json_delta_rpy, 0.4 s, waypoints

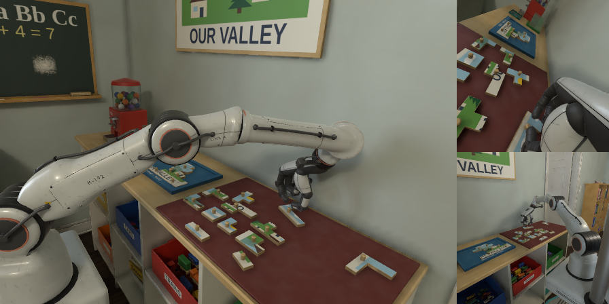R 720 -205 40, 0 0 -100, 27 96 0, 8, tips 24 46 154, 25 88 156, 9 62 105, -14 57 93, -31 56 84. Base. Camera 50 -639 479, 63 70 -33, 75 -65 5

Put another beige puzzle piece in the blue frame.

{"arm": {"position": {"x": -0.6, "y": 0.5, "z": -20.8}, "rotation": {"roll": -0.1, "pitch": 0.1, "yaw": 0.5}, "grip": 0.05, "thumb": {"thumb_x": 0.0, "thumb_y": 1.0, "thumb_z": 0.0}, "index": {"index_x": 0.0, "index_y": -0.9, "index_z": -0.2}, "middle": {"middle_x": -0.1, "middle_y": 0.3, "middle_z": -0.1}, "ring": {"ring_x": -0.8, "ring_y": -0.4, "ring_z": -0.6}, "little": {"little_x": 0.2, "little_y": 0.0, "little_z": 0.0}}}
